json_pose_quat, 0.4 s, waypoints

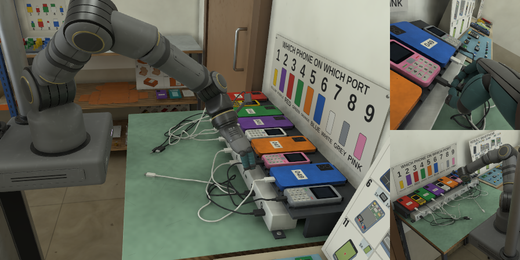R 531 -159 65, 37 0 -93, 1 -100 0, 0, tips 14 31 91, 16 44 93, 6 36 62. Base. Camera 297 -776 502, 14 88 -46, 99 -15 1
{"arm": {"position": [0.531, -0.159, 0.065], "rotation": [0.001, -0.982, -0.005, -0.190], "gripper": 0.000, "thumb": [0.014, 0.031, 0.091], "index": [0.016, 0.044, 0.093], "middle": [0.006, 0.036, 0.062]}, "base": [0.000, 0.000, 0.000]}

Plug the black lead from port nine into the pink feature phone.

{"arm": {"position": [0.542, -0.159, 0.067], "rotation": [0.001, -0.982, -0.007, -0.191], "thumb": [0.017, 0.044, 0.084], "index": [0.019, 0.031, 0.083], "middle": [0.006, 0.036, 0.058]}}
